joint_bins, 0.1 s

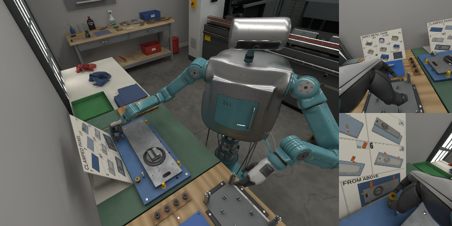R joints 3 43 16 93 11 -72 84, 441 -612 38, 39 5 -92, 10 -99 -1, 9, tips 16 29 124, 15 62 125, 7 45 63. L joints 37 41 -31 126 53 -75 53, 441 113 173, -10 -49 -87, -98 19 1, 37, tips 15 -11 124, 15 -82 126, 6 -44 74. Torso joints 365. Base. Camera 868 83 828, -64 -42 -65, -50 86 -7

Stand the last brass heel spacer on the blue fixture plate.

128 127 127 126 127 131 128 0 128 128 128 128 128 128 128 128 128 128 128 128 128 128 128 128 99 128 128 128 128 128 128 128 128 128 128 128 128 128
